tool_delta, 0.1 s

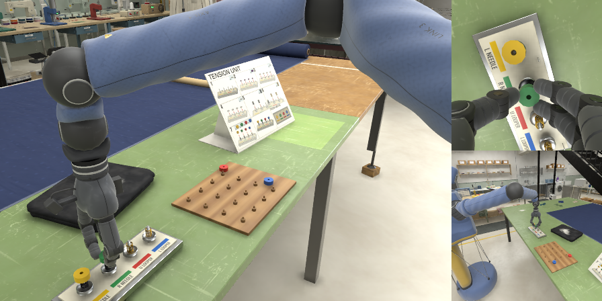R -236 492 568, 0 100 0, -61 1 79, 16, tips 0 -20 176, 15 18 178, -15 20 178. Base. Camera 1422, 0 43 90, 100 0 0

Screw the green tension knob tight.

R500502498500500499499t500499500i500501500m500501500 B500500500
